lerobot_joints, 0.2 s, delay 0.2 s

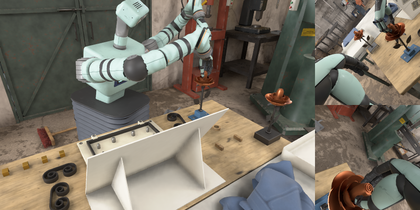R joints 115 35 -63 77 132 -82 8, 534 90 232, 0 0 -100, 10 99 0, 18, tips 12 24 104, 18 56 105, 4 55 105. L joints 120 114 -61 118 149 -100 46, 404 320 332, 0 0 -100, -91 42 0, 77, tips 13 6 104, 18 -84 105, 3 -84 105. Torso joints 138. Base. Camera 891 -830 576, -49 73 -47, 83 56 1
{"right_j1.pos": 114.5, "right_j2.pos": 34.8, "right_j3.pos": -63.4, "right_j4.pos": 76.7, "right_j5.pos": 132.4, "right_j6.pos": -82.3, "right_j7.pos": 8.2, "right_grip.pos": 23, "right_thumb_x.pos": 12.5, "right_thumb_y.pos": 24.3, "right_thumb_z.pos": 104.2, "right_index_x.pos": 18.1, "right_index_y.pos": 55.9, "right_index_z.pos": 105.1, "right_middle_x.pos": 3.5, "right_middle_y.pos": 54.7, "right_middle_z.pos": 105.4, "left_j1.pos": 120.3, "left_j2.pos": 114.2, "left_j3.pos": -61.0, "left_j4.pos": 118.5, "left_j5.pos": 149.0, "left_j6.pos": -99.8, "left_j7.pos": 46.0, "left_grip.pos": 96, "left_thumb_x.pos": 13.0, "left_thumb_y.pos": 5.6, "left_thumb_z.pos": 104.1, "left_index_x.pos": 17.9, "left_index_y.pos": -83.9, "left_index_z.pos": 105.0, "left_middle_x.pos": 2.9, "left_middle_y.pos": -84.3, "left_middle_z.pos": 105.0, "t1.pos": 138.2, "forward.pos": 0.0, "left.pos": 0.0, "turn_left.pos": 0.0}

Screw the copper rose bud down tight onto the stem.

{"right_j1.pos": 128.4, "right_j2.pos": 39.0, "right_j3.pos": -81.3, "right_j4.pos": 90.9, "right_j5.pos": 110.9, "right_j6.pos": -73.1, "right_j7.pos": 65.9, "right_grip.pos": 4, "right_thumb_x.pos": 14.2, "right_thumb_y.pos": 36.3, "right_thumb_z.pos": 101.2, "right_index_x.pos": 17.6, "right_index_y.pos": 47.7, "right_index_z.pos": 102.9, "right_middle_x.pos": 3.5, "right_middle_y.pos": 50.7, "right_middle_z.pos": 103.2, "left_j1.pos": 120.1, "left_j2.pos": 114.3, "left_j3.pos": -61.1, "left_j4.pos": 118.5, "left_j5.pos": 148.8, "left_j6.pos": -99.6, "left_j7.pos": 45.7, "left_grip.pos": 96, "left_thumb_x.pos": 12.9, "left_thumb_y.pos": 6.1, "left_thumb_z.pos": 104.1, "left_index_x.pos": 18.0, "left_index_y.pos": -84.7, "left_index_z.pos": 104.9, "left_middle_x.pos": 3.0, "left_middle_y.pos": -84.5, "left_middle_z.pos": 104.9, "t1.pos": 138.7, "forward.pos": -0.1, "left.pos": -0.1, "turn_left.pos": 0.0}
